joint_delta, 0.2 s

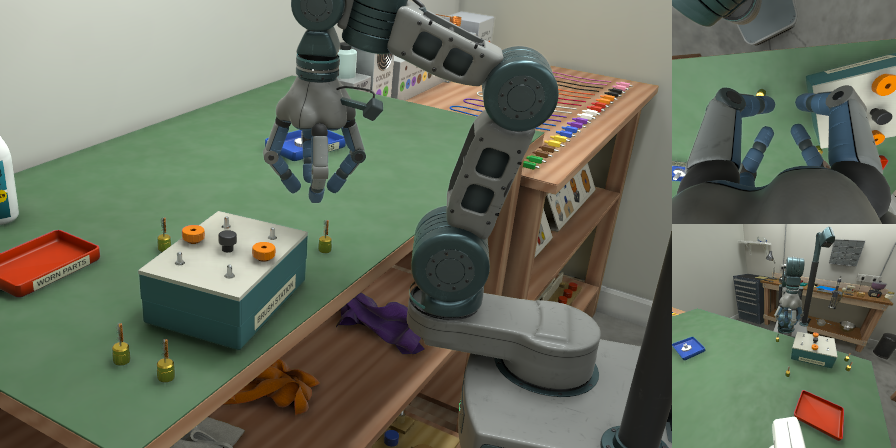R joints -1 -6 -21 99 -1 102 -15, 435 28 1197, 0 0 -100, 92 39 0, 38, tips 0 -29 156, 34 0 156, 0 27 155, -35 0 156. Torso joints 594. Base. Camera 151 1064 1653, 21 -87 -44, -97 -25 5

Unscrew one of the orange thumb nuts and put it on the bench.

R419573518476504506759509t500496501i499500501m500506502r502500501
